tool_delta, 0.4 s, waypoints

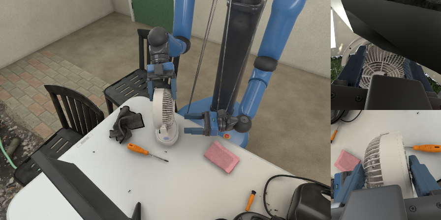R -38 534 537, 4 66 -75, -99 14 7, 75. L 53 681 525, -100 2 7, -7 0 -100, 65. Camera 754, -4 75 66, 100 6 0

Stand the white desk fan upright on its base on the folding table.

R540513489500500500491 L472500487500512500529
